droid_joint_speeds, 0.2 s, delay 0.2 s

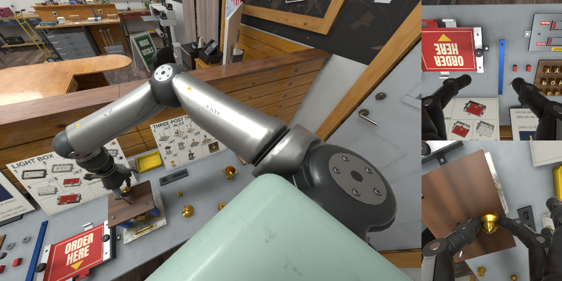R joints 99 -4 -115 79 -66 13 -156, 523 72 208, 1 1 -100, 86 -51 1, 21, tips 0 -23 145, 23 78 145, 0 16 146, -23 78 144. L joints 116 64 -128 87 -76 12 1, 513 499 262, 0 0 -100, 33 94 0, 55, tips 0 37 145, 23 -102 129, 0 -36 147, -23 -103 129. Torso joints 911. Base. Camera 117 -46 785, 51 -42 -75, -63 -77 0

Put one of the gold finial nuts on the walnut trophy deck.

[0.03, 0.01, 0.02, 0.02, -0.02, 0.02, 0.01, 0.95, 0.000, 0.000, 0.000, 0.000, 0.000, 0.000, 0.000, 0.000, 0.000, 0.000, 0.000, 0.000, 0.00, 0.00, 0.00, 0.00, 0.00, 0.00, 0.00, 0.56, 0.000, 0.000, 0.000, 0.000, 0.000, 0.000, 0.000, 0.000, 0.000, 0.000, 0.000, 0.000, 0.000, 0.000, 0.000, 0.00]
